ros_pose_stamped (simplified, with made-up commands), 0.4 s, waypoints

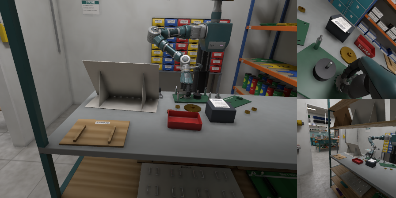R 472 -284 40, 3 -1 -100, 100 -5 3, 10, tips 15 34 125, 24 58 125, 6 59 125, -10 43 56, -22 42 51. Base. Camera 1533 -607 455, -92 6 -39, 5 100 2
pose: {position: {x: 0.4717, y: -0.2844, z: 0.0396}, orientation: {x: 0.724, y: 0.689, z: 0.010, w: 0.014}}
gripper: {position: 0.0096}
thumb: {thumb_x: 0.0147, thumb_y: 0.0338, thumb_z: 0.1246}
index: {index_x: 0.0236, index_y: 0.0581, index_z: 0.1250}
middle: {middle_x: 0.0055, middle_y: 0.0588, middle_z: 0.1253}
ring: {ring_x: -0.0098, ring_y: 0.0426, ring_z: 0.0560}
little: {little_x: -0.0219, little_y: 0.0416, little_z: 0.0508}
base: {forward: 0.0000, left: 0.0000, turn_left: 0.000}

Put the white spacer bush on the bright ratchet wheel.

pose: {position: {x: 0.4718, y: -0.2844, z: 0.0393}, orientation: {x: 0.724, y: 0.689, z: 0.010, w: 0.014}}
gripper: {position: 0.0155}
thumb: {thumb_x: 0.0147, thumb_y: 0.0314, thumb_z: 0.1248}
index: {index_x: 0.0238, index_y: 0.0622, index_z: 0.1251}
middle: {middle_x: 0.0055, middle_y: 0.0614, middle_z: 0.1256}
ring: {ring_x: -0.0100, ring_y: 0.0420, ring_z: 0.0558}
little: {little_x: -0.0216, little_y: 0.0416, little_z: 0.0507}
base: {forward: 0.0000, left: -0.0001, turn_left: 0.000}
